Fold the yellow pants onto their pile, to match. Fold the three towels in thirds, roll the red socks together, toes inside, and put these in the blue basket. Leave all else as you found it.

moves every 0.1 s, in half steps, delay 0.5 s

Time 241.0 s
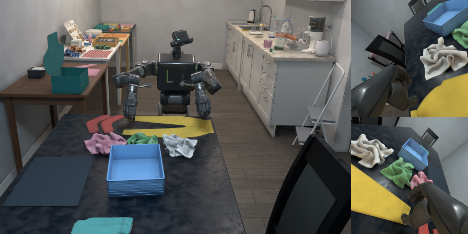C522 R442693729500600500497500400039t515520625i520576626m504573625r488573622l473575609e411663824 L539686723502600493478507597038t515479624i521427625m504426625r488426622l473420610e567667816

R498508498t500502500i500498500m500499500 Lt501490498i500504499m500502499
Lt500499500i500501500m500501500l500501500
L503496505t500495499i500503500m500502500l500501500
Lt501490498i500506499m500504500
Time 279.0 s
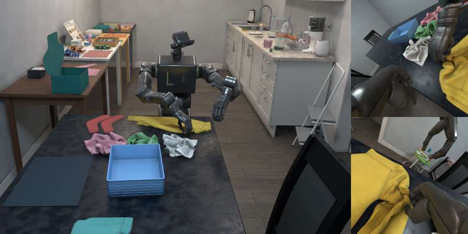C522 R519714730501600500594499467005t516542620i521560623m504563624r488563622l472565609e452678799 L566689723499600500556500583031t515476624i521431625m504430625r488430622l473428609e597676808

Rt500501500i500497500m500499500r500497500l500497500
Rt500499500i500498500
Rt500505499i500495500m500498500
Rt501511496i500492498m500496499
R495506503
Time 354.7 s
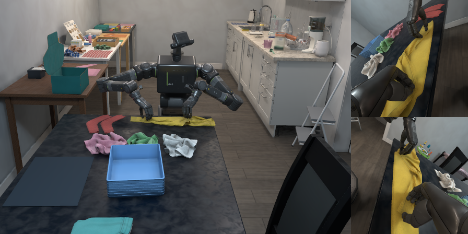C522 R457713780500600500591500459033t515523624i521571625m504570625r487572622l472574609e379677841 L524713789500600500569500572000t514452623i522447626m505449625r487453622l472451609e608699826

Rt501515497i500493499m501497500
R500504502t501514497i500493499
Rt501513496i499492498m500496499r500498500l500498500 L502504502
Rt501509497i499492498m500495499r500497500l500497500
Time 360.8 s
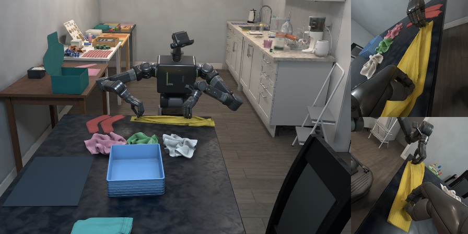C522 R444710781508600499600492496000t517544622i522558625m504555624r487553622l473554609e378677845 L524713789500600500570500571000t514452623i522447626m504449625r487453622l472451609e608700827

R494496501t499486502i500507501m500508501r500508500l500507500
R494498501t499495500i500503500m499504500r500502500l500503500
R494498501t500493500i500508500m499509500r500506500l500507500
R496498501t500499500i500501500m500503500r500501500l500502500
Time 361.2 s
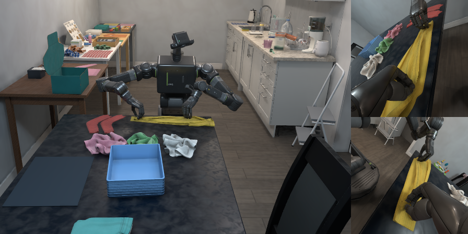C522 R443713783500600500600500498000t516543622i521558625m504557624r487555622l473558609e378677844 L524713789500600500570500571000t514452623i522447626m504449625r487453622l472451609e608700826

R496496501t500494500i500506500m500508500r500507500l500506500
R496494501t500494500i500505500m500506500r500506500l500506500 L504502501
R496480501m500504500 L506486501
R496464501m501500500 L506466499
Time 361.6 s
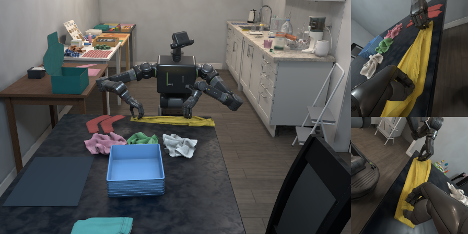C522 R441713783500600500600500498019t515530624i521564626m504564625r487563622l472565609e377677845 L524713789500600500570500571000t514452623i522447626m504449625r487453622l472451609e608700826

R496452501m500499500 L506450499
R494450501i500499500m500499500 L510446500
R480450499500506500500 L535444498500502500500t502492496i498508496m500502498r500498500l500498500
R466452497500510500500 L564444492500506500500t501501500i499503499m500499500r500495500l499495500
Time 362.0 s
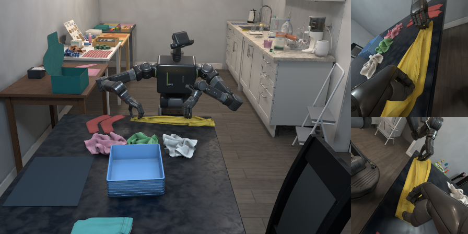C522 R440712783500600500600500498032t515524624i521570626m504572625r487570622l472572610e377676845 L524713789500600500570500571000t514452623i522447626m504449625r487453622l472451609e608700826

R454452497500514502500 L583444489500508500500t501511502i499496500m500494500r500489500l500491500
R454452497500514500500 L584446491500508500500t501509502i499498500m500497500r500493500l500495500
R452452496500514500500 L582444491500508500500t501511501i500494500m500493500r500492500l501494500
R456456495500512500500 L577446490500508500500i500496500r500495500l500494500
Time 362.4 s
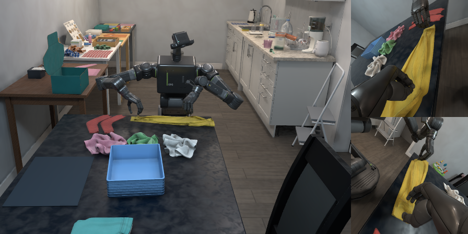C522 R438703783500600500600500498034t515523624i521571626m504571625r487571622l472574610e377674845 L525704788500600500570499571000t514452622i522447626m504449625r487453622l472451609e608696823

R472470497 L552464494t500504500
hold
hold
hold
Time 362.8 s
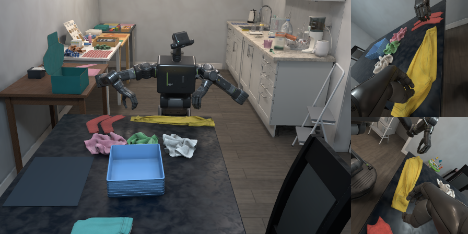C522 R429694782501600500599499488033t515523624i521571626m504571625r487571622l472574610e375671847 L541693786500600500574500568001t515461624i521445626m504445625r487444622l472444609e617689828

hold
R514514500500496498500t500499500i500502500m500501500r500502500l500501500 L530498501500502500500t500503500i500497500m500498500r500498500l500498500
R529530499499492496500t500498500i500503500m500502500r500503500l500502500 L559498497500506500500
R539540498499490494500t500497500i500503500m500503500l500503500e506512491 L578498496500506500500t500505500i500495500m500495500r500495500l500495500
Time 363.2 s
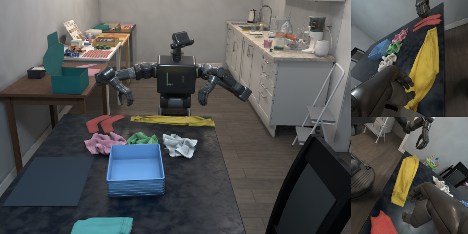C522 R424690781500600500599500484033t515523624i521571626m504571625r487571622l472574610e374669848 L549687785500600500576500565010t515466624i521441626m504440625r487440622l472438609e623684832

R539538498499490494500 L576496496498506500500t500502500i500498500m500498500r500498500l500498500
R536536500499488494500t500497500i500503500m500503500r500503500l500503500 L576496496498506500500t500505500i500495500m500495500r500495500l500495500
R536538500499488494500i500502500r500502500 L576498496500506500500t500502500i500498500m500498500r500498500l500498500
R537538498499490494500t500497500i500503500m500503500r500503500l500503500 L574498496500506500500t500506500i500494500m500494500r500494500l500494500
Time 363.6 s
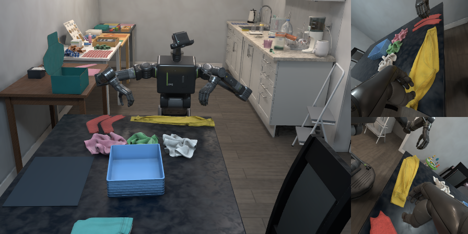C522 R426692781501600500599499486034t515522624i521571626m504572625r487572622l472574610e374669848 L553687785501600500576499565013t515467624i521440626m504439625r487439622l472437609e624684833

R535536498501490496500 L569498497500506500500
R522522500 L547496499
R508508501
hold
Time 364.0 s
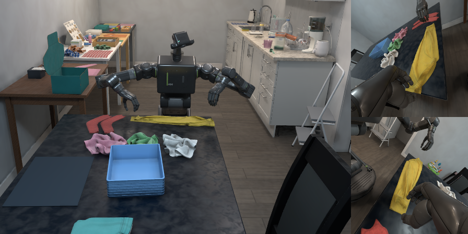C522 R434700780506600500600494494041t515519624i521575626m504575626r487575622l472577610e376672846 L568687784501600500579500561022t515471624i521435626m504435625r487434622l472432609e631682843

hold
hold
hold
R506512503498498498500
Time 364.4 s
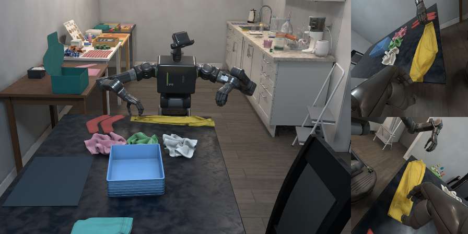C522 R439706780508600500600492499045t515517624i521577626m504577626r487577622l472580610e378676843 L580687783500600500581500559031t515476624i521430626m504430625r487430622l472428609e635680850

R512528504
R510534504
R504526503
hold
R500504502
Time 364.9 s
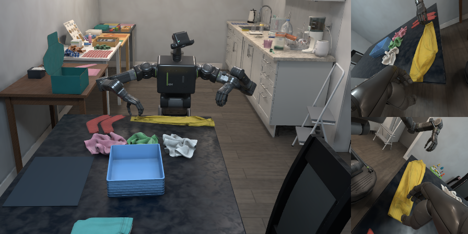C522 R439706780508600500600492499045t515517624i521577626m504577626r487577622l472580610e378676843 L579687783500600500581500559031t515476624i521430626m504430625r487429622l472428609e635680850

hold
hold
R500500500
R500502500
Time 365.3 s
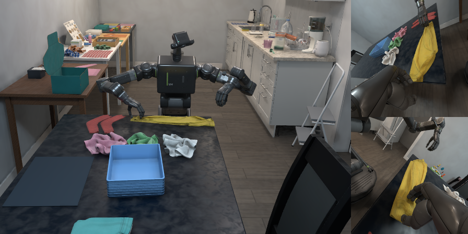C522 R441712780509600500600491500045t515517624i521577626m504577626r487577622l472580610e378678844 L579687783500600500581500559031t515476624i521430626m504430625r487429622l472428609e635680850

R502504502
R502506502
R502508502t500503500i500498500m500499500r500495500l500496500
Rt501509499i500496499m500498499r500494500l500494500
R500506502t501514498i500493499m500496499
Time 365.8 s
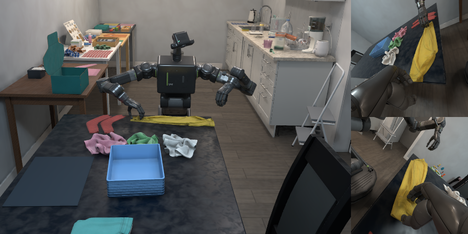C522 R441713780509600500600491500045t515517624i521577626m504577626r487577622l472580610e378678844 L579687783500600500581500559031t515476624i521430626m504430625r487429622l472428609e635680850

Rt501515498i500493499m500496499
R500504502500500498500t502517496i499491498m500494499r500498500l500497500
Rt501513497i499492499m500494499r500497500l500496500 L500498502
R500502502t501506499i500495500m500495500r500496500l500496500
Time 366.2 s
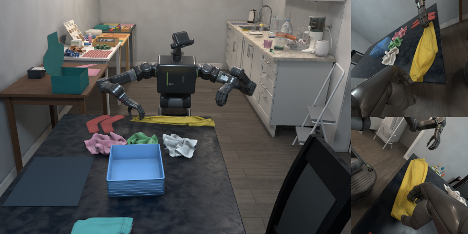C522 R441713780508600499600492500045t515517624i521576626m504577625r487575622l472578610e378678844 L579687783500600500581500559031t515476624i521430626m504430625r487429622l472428609e635680850

R500504502t500498502i500499501r500495500l500496500
R500504502t499494503r500496500l500496500
Rt499494502m500497500r500496500l500496500
R500506502t499495502i500501501m500498501
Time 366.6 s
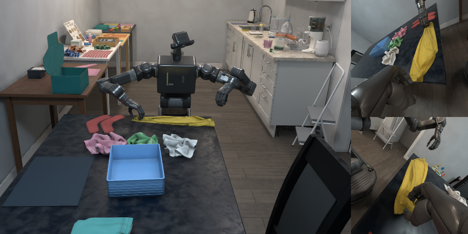C522 R441714780509600500600491500020t516535621i521567624m504573624r487571622l472573610e378679844 L579687783500600500581500559031t515476624i521430626m504430625r487429622l472428609e635680850

Rt499495502m500498501r500498500l500498500
Rt499495501i500502500
Rt499493501i500503500m500499500r500502500l500502500
Rt499490501i500505500m500501500r500506500l500506500
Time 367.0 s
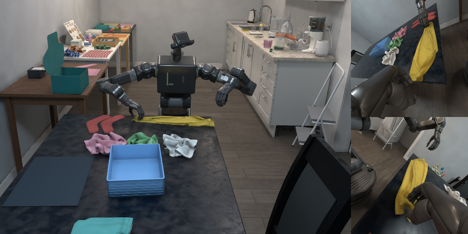C522 R441714780510600499600490500016t516536622i521564624m504570624r487565622l472568610e378679844 L579687783500600500581500559031t515476624i521430626m504430625r487429622l472428609e635680850

Rr500507500l500507500
Rt499490502i501504501
R498506502t500490502m500501501
Rt500495501i500501500r500496500l501496500
Rt501503500i500497499m500499500r500494500l501495500
R497506504t501510498i500493498m500497499
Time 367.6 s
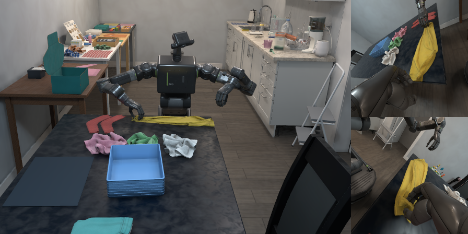C522 R441714780510600499600490500020t515532623i521567625m504569625r487565622l472567610e378679844 L580687783500600500581500559031t515476624i521430626m504430625r487429622l472428609e635680850

Rt501515496i500491498m500496499
Rt502516495i499491498m500495499
R498504502t501512496i499493499m500495499r500499500l500498500
R498504502i500494499m500495499r500498500l500497500
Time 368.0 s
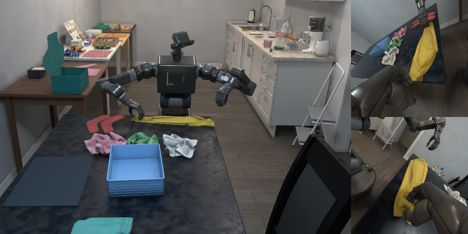C522 R441714780509600499600491500026t515529623i521570625m504569625r487570622l472572610e378679844 L580687783500600500581500559031t515476624i521430626m504430625r487429622l472428609e635680850

R498506502t500505499m500495500
Rt500502500i500496499r500498500l500497500
Rt500500501i500497500r500498500
Rt500504499i500495499m501496500r500497500l500498500
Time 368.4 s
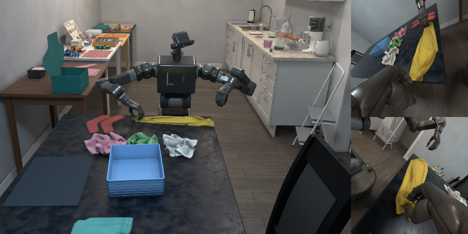C522 R441714780509600499600491500008t516542620i521562623m504567624r487564622l473567610e378679844 L579687783500600500581500559031t515476624i521430626m504430625r487429622l472428609e635680850

Rl500498500
Rt501509497i499493498m500494499r500498500
Rt501510496i499492498l500498500
Rt501510496m500494499r500499500
Rt501511496i500491497r500498500
Rl500499500
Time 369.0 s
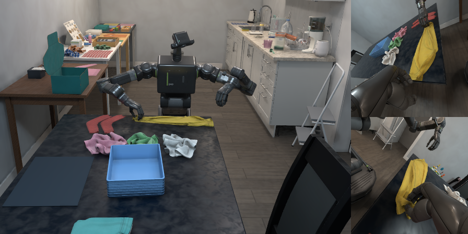C522 R441714780510600499600490500004t516543621i521560624m504564624r487560622l473563610e378679844 L580687783500600500581500559031t515476624i521430626m504430625r487429622l472428609e635680850

Rt501511495i500490496m500494498l500499500
Rt501512495i500490497r500499500l500498500
hold
Ri499490497
Rr500499500
Rm501494499
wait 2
R504496503502500502500i500489496
R508484503501500504500
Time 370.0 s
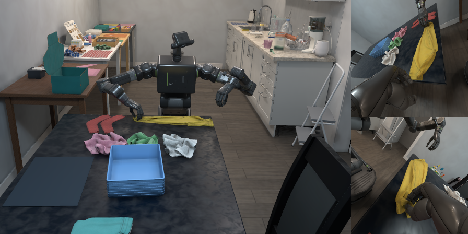C522 R441714780510600499600490500001t516544621i521560625m504561624r487556622l473558610e378679844 L579687783500600500581500559031t515476624i521430626m504430625r487429622l472428609e635680850

R512474502501500504500m500494498l500499500
R516466503501500504500t501513494r500499500
R532458501501500506500
R548450502500500510500
R559446501500500510500
R557448501500500510500i499489496
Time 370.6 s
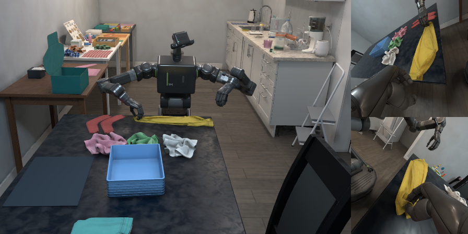C522 R442712780508600500600492500001t517544621i521560625m504560625r487556622l473558610e378679844 L579687783500600500581500559031t515476624i521430626m504430625r487429622l472428609e635680850

R538466500
hold
R500498502
hold
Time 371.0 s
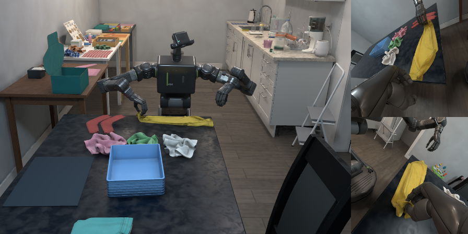C522 R449704780503600501600497500001t517544621i522560625m504560625r487555622l473557610e381677838 L579687783500600500581500559031t515476624i521430626m504430625r487429622l472428609e635680850

hold
R500498502
R504496503500500502500
R528482503498500510500
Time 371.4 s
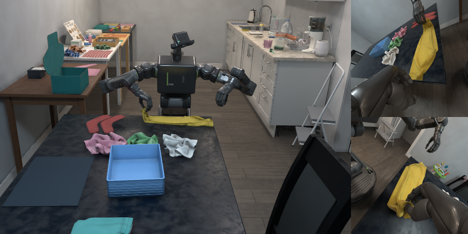C522 R456698780499600501600501500001t517544621i521560625m504560625r487555622l473557610e385676831 L580687783500600500581500559031t515476624i521430626m504430625r487429622l472428609e635680850

R557468501497500518500
R573458502498500524500e554468430
R575462502498500524500
R571486501498500524500
R569518501500500526500
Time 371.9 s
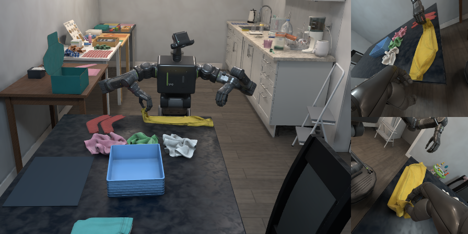C522 R456698780499600501600501500001t517544621i521560625m504560625r487555622l473557610e385676831 L579687783500600500581500559031t515476624i521430626m504430625r487429622l472428609e635680850

R567534501499500528500t501514494
R567540501499500528500
R564546502498500526500
R558554503500500526500
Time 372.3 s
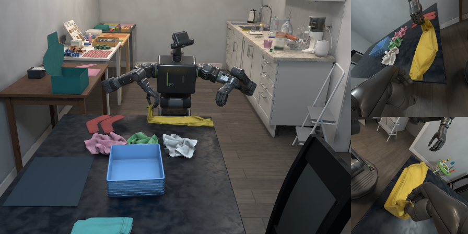C522 R468691780485599500599515500001t517544621i521560625m504560625r487555622l473557610e395671819 L580687783500600500581500559031t515476624i521430626m504430625r487429622l472428609e635679850

R554558503500500526500
R550556502498500524500t501513494l500499500
R534536501497500516500t501511495i499490497
R516512503t500511496i499491498
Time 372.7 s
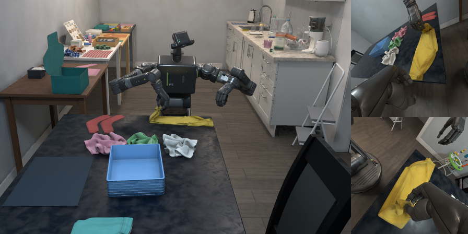C522 R481697780466594499594534500000t517544622i521559625m504559625r487555622l473557610e409669808 L580687783500600500581500559031t515476624i521430626m504430625r487429622l472428609e635680850

R502496502t500506498i499493498m500497499r500501500l500501500
R500496502t499496501i500499499m500501500r500505500l500505500
R502496502t499489502i500503500m500504501r500507500l500506499
R504496501m500502501r500505500l500506500
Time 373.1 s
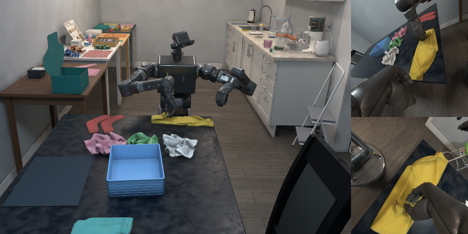C522 R492708780449586499586551499000t517544622i521559625m504559625r487555622l473557610e424671801 L580687783500600500581500559031t515476624i521430626m504430625r487429622l472428609e635679850

Rt499487502i500507501m500505501r500506500l500507500
R502496502t500495501i500503501m500502500r500503500l500504500
R502496502t500494500i500506500m500506500r500506500l500507500
R506496503
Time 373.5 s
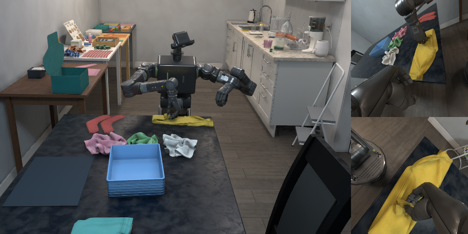C522 R494709780447585499585553499001t516542622i521558625m504559625r487556622l472558610e427671801 L579687783500600500581500559031t515476624i521430626m504430625r487429622l472428609e635679850

R518494501
R532494501500500498500l500501500
R540492502501500496500e534492491
R542492503e534490491
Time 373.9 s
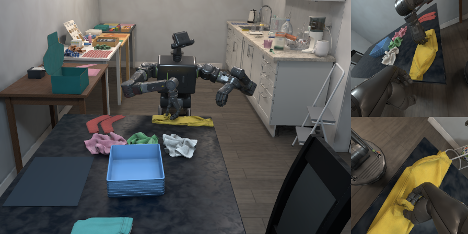C522 R495709780447585499585553499020t515529625i521564625m504563626r487564622l472566609e428671800 L580687783500600500581500559031t515476624i521430626m504430625r487429622l472428609e635679850

R542492503499500496500
R538490502499500494500t500498500i500501500m500501500r500501500l500501500
R520468501500500488500
R500448500501500480500t500498500i500502500m500502500r500502500l500502500
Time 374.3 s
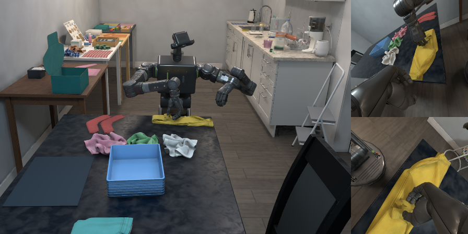C522 R498708780447585499585553499026t515526624i521568625m504568626r487568622l472571609e431670799 L580687783500600500581500559031t515476624i521430626m504430625r487429622l472428609e635679850

R488434498500500476500
R482438499500500474500t500498500i500502500m500502500r500502500l500502500
R455452501500500474500
R423472502500500474500t500497500i500502500m500502500r500502500l500502500
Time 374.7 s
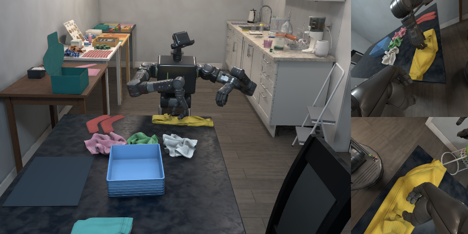C522 R507707780450586499586550499027t515526624i521568625m504568626r487568622l472571609e438669798 L580687783500600500581500559031t515476624i521430626m504430625r487429622l472428609e635680850

R403482500500500474500t500498500
R399482500501500472500t500498500i500502500m500502500r500502500l500502500
R401482500501500472500e401520559
R403482500500500474500t500498500i500502500m500502499r500502499l500502500
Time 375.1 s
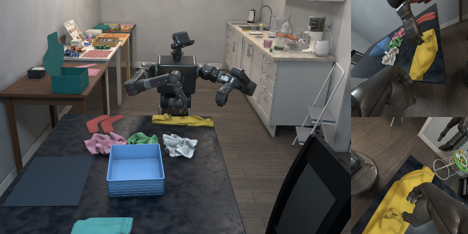C522 R507696780464593499593536499031t515524624i521570625m504570626r487570622l472573609e432667799 L579687783500600500581500559031t515476624i521430626m504430625r487429622l472428609e635680850

R403482500500500474500
R409486501502500476500m500501500
R439490502501500484500
hold
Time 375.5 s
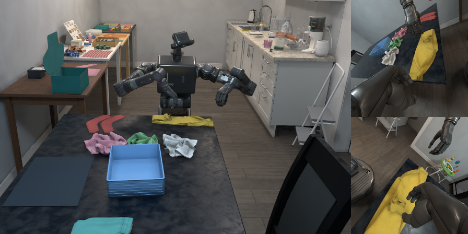C522 R491692779482598499598518500035t515522624i521572625m504572626r487572622l472574609e412672807 L579687783500600500581500559031t515476624i521430626m504430625r487429622l472428609e635680850

hold
R502498500
hold
R503516505t500501500i500499500m500499500l500499500
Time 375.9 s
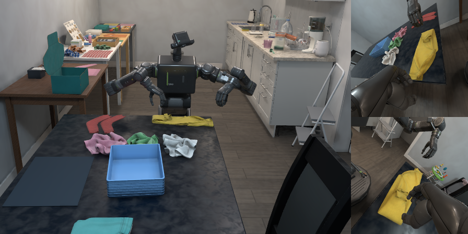C522 R472689779500600499600500500039t515520624i521574625m504574625r487574621l472576609e395676820 L580687783500600500581500559031t515476624i521430626m504430625r487429622l472428609e635679851

R513546510502500498500
R520572515503500496500t501502500r500498500l500498500
R522578516501500494500t501506499i500497499m500498499
R520570513500500498500t500502500i500499500m500499500
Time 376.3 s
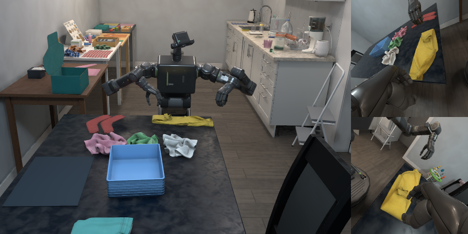C522 R470688779504600499600496500039t515520624i521574625m504574625r487574621l472576609e393676822 L580687783500600500581500559031t515476624i521430626m504430625r487429622l472428609e635679850

R517552509501500508500t500505500i500497500m500498500
R515536505500500514500t500497501i500500501m500500501
R516528503499500518500e517496481
R522522502500500514500t500497500i500501500m500501500
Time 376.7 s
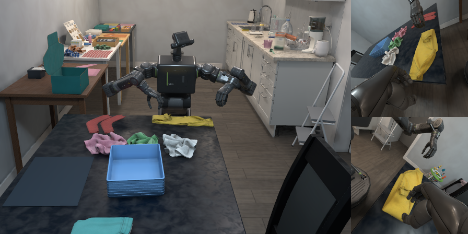C522 R472696781505600500600495500037t515521624i521573625m504573625r487574621l472575609e393680824 L579687783500600500581500559031t515476624i521430626m504430625r487429622l472428609e635679850

R536512502
R546504501
R550498502
R550498502i500501500
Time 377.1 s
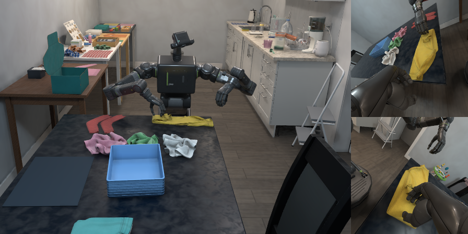C522 R475708782501600501600499500031t515525624i521571625m504571625r487572621l472574609e394685824 L579687783500600500581500559031t515476624i521430626m504430625r487429622l472428609e635679850

R552498502
R552500502
R550500502m501502500
R550500502
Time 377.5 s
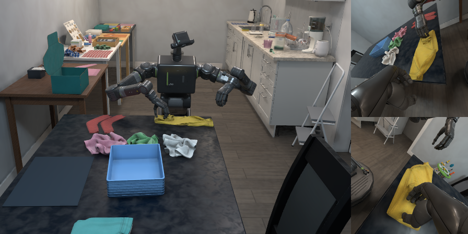C522 R482711782494600501600506500034t515522624i521571625m504571625r487572621l472574609e399685820 L579687783500600500581500559031t515476624i521430626m504430625r487429622l472428609e635679850

R550498502i500501501m501503501
R550500502
R550500502
R538488502i500501500m499502501
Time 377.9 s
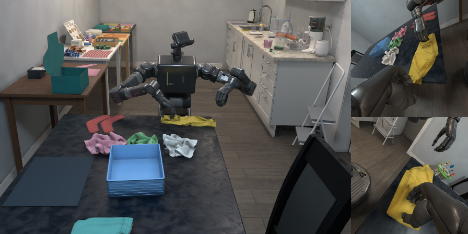C522 R492711782494600501600506500034t515522624i521572625m504571625r487572621l472574609e407686814 L580687783500600500581500559031t515476624i521430626m504430625r487429622l472428609e635679850

R520464501499500496500
R504446499499500492500
R496438499499500492500i500500499m500499500e495472493
R476452498499500492500t500499500r500501500l500501500
